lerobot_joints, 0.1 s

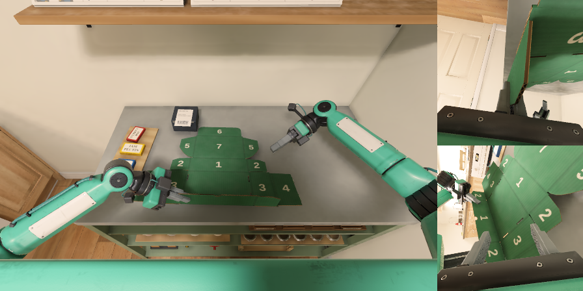R joints 45 42 -52 77 119 -88 156, 565 -203 1025, -36 80 -48, 52 -26 -82, 71. L joints 14 49 -41 126 80 -59 133, 384 102 1007, -2 -77 -64, 100 -3 0, 3. Torso joints 809. Base. Head 0 52. Camera 130 -1 1593, 62 0 -79, 0 -100 0
{"right_j1.pos": 44.6, "right_j2.pos": 42.2, "right_j3.pos": -51.5, "right_j4.pos": 77.2, "right_j5.pos": 119.1, "right_j6.pos": -88.1, "right_j7.pos": 156.0, "right_grip.pos": 65, "left_j1.pos": 13.7, "left_j2.pos": 49.3, "left_j3.pos": -40.5, "left_j4.pos": 125.6, "left_j5.pos": 80.1, "left_j6.pos": -59.4, "left_j7.pos": 133.3, "left_grip.pos": 2, "t1.pos": 808.9, "forward.pos": 0.0, "left.pos": 0.0, "turn_left.pos": 0.0, "pan.pos": -0.1, "tilt.pos": 51.6}

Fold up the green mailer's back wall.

{"right_j1.pos": 45.0, "right_j2.pos": 38.3, "right_j3.pos": -51.7, "right_j4.pos": 67.4, "right_j5.pos": 122.3, "right_j6.pos": -90.8, "right_j7.pos": 157.7, "right_grip.pos": 65, "left_j1.pos": 15.1, "left_j2.pos": 49.8, "left_j3.pos": -39.6, "left_j4.pos": 127.4, "left_j5.pos": 81.2, "left_j6.pos": -60.7, "left_j7.pos": 135.5, "left_grip.pos": 0, "t1.pos": 808.9, "forward.pos": 0.1, "left.pos": -0.1, "turn_left.pos": 0.0, "pan.pos": -0.1, "tilt.pos": 51.6}
